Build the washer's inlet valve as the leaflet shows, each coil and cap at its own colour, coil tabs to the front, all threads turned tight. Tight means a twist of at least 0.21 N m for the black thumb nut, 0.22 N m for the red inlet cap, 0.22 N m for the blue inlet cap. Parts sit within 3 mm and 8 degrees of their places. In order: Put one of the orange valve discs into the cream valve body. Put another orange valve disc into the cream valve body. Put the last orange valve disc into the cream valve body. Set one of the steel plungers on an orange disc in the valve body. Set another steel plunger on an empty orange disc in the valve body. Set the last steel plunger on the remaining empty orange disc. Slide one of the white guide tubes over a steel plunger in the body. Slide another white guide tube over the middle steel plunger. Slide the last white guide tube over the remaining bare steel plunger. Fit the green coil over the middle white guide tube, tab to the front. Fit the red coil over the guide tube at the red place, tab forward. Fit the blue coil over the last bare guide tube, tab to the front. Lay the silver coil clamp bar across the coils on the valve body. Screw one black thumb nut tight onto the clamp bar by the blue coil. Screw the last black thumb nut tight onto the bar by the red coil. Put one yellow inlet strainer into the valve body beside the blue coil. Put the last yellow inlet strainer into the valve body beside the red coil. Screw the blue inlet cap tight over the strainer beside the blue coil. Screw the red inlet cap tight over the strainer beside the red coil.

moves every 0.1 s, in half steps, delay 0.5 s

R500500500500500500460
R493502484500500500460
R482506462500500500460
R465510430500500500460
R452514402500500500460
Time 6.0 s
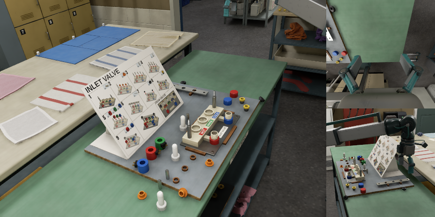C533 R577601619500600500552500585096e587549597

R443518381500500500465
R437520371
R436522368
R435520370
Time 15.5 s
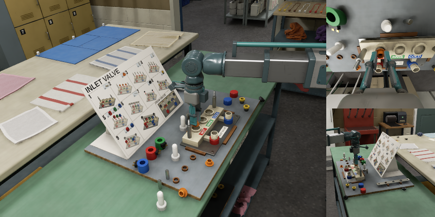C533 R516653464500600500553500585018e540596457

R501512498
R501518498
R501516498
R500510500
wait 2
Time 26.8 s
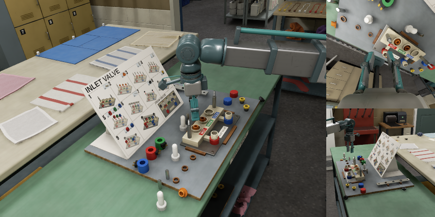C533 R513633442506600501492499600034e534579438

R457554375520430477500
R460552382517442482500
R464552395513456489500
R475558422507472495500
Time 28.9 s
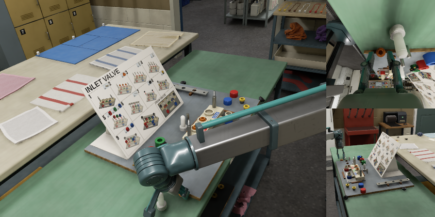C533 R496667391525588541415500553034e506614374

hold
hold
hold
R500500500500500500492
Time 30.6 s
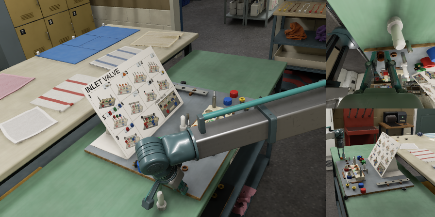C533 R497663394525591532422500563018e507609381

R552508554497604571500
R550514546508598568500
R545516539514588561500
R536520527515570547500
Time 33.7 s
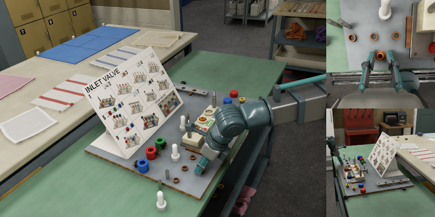C533 R516667417471594519553500585031e558610408

hold
hold
hold
hold
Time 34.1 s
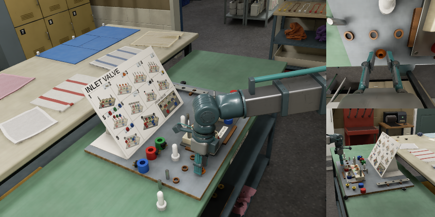C533 R516667417495600503553500585031e543608416

hold
hold
R500500500502500501492
hold
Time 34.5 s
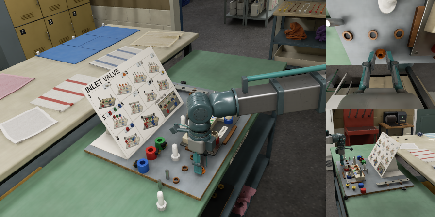C533 R515667417500600500553500585024e540608417

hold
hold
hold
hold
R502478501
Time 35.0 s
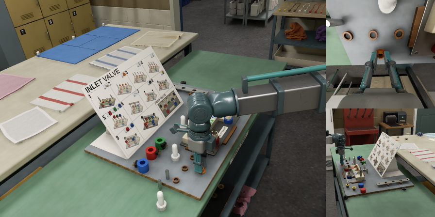C533 R515667417500600500553500585018e540608417

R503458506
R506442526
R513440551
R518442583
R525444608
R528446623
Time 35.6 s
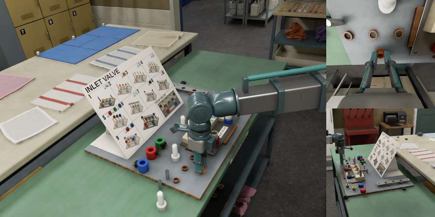C533 R515665417500600500553500585018e540607417

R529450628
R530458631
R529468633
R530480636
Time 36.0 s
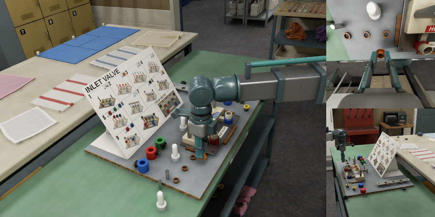C533 R518656426500600500553500585019e542599423

R531488638
R531492634
R529494628
R525496615
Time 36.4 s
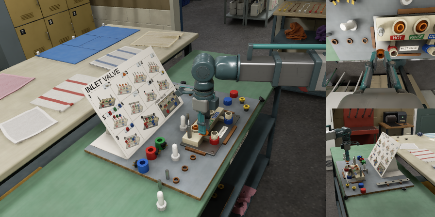C533 R522648447500600500553500585018e547592440

R523500602
R520510584
R516522566
R509536542
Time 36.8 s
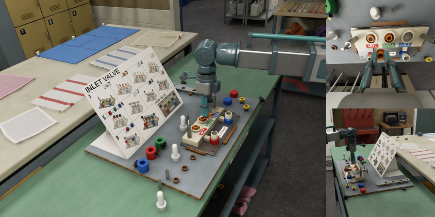C533 R527645469500600500553501585018e551590459

R504544521
R501542507
R500534500
R500520500
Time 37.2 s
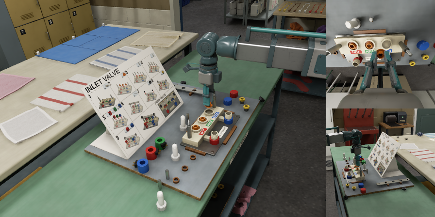C533 R531646485500600500553500585018e554590473

hold
hold
hold
hold
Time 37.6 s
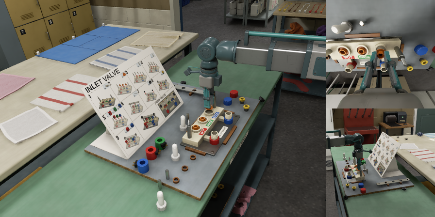C533 R532652489500600500553500585018e554595478

R500510500
R500518500
hold
hold
R500502500
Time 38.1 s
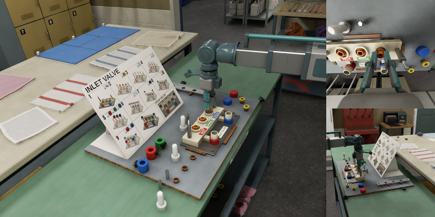C533 R532654489500600500553500585018e554597478

hold
hold
R500506500
R500512500
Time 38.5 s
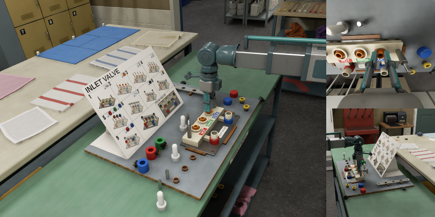C533 R532656489500600500553500585018e554599478

R500512500
R500508500500500500510
R500504500500500500509
hold
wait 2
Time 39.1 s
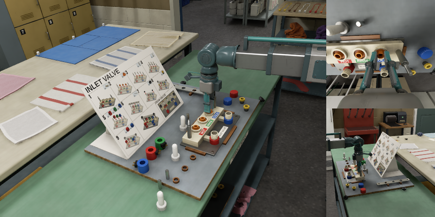C533 R532658489500600500553500585018e554600478

hold
hold
hold
R498478499
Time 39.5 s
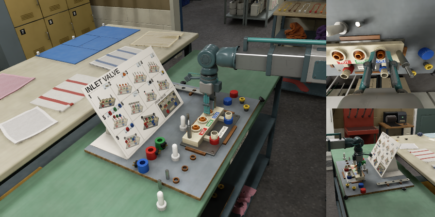C533 R532658489500600500553500585027e555601478

R494458499500500500503
R479444500
R458446502
R430458502
R409470502
R407482503
R417494502
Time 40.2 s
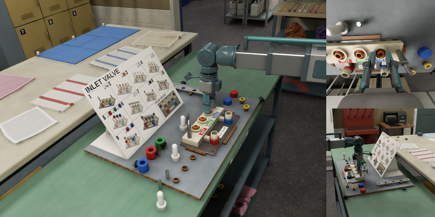C533 R532656489500600500553500585027e554599478

R437514502
R461534501
R481542501
R493538501
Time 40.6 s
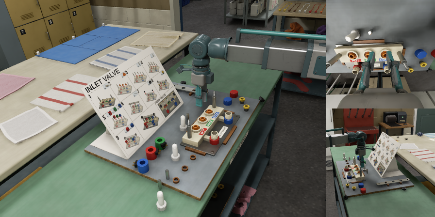C533 R523648489500600500553500585030e545592478

R498524499
hold
hold
hold
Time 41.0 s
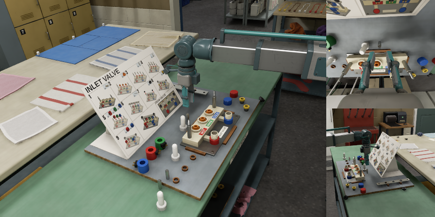C533 R511649490500600500553500585030e534593479

hold
R500524500
R498548499
R498556499
